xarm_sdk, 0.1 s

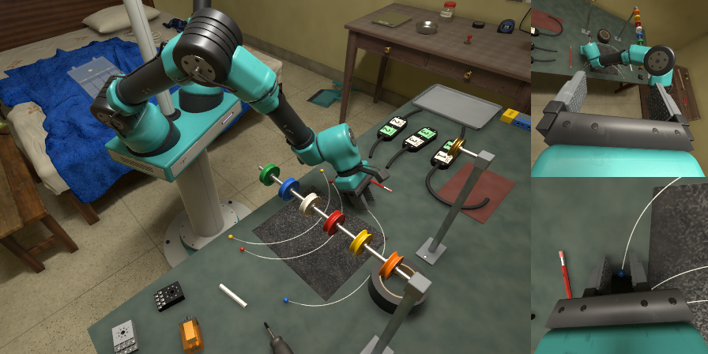R 759 -117 21, 53 -10 -84, -21 -98 -1, 30. L 361 43 543, 67 -58 -46, -49 -82 31, 94. Camera 811 -725 689, -36 61 -70, 89 46 -6
right.set_servo_cartesian([758.9, -116.7, 21.5, -179.2, -32.4, -12.8])
right.set_gripper_position(273)
left.set_servo_cartesian([360.8, 42.8, 542.7, 146.1, -56.1, -1.7])
left.set_gripper_position(850)

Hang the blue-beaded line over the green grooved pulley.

right.set_gripper_position(236)
